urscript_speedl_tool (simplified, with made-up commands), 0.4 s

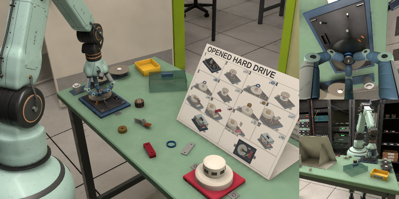R -245 711 1256, 1 100 -1, -99 1 15, 26, tips 0 -22 132, 19 8 132, -18 9 132. Base. Camera 748, -3 51 86, 100 6 0

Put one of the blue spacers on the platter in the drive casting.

speedl(in_tool([0.000, 0.000, 0.014, 0.00, 0.00, 0.00]), a=5)
rq_move(205)
set_thumb([0.000, -0.018, 0.007])
set_index([0.020, 0.013, 0.010])
set_middle([-0.021, 0.011, 0.008])
set_base([0.000, 0.000, 0.000])
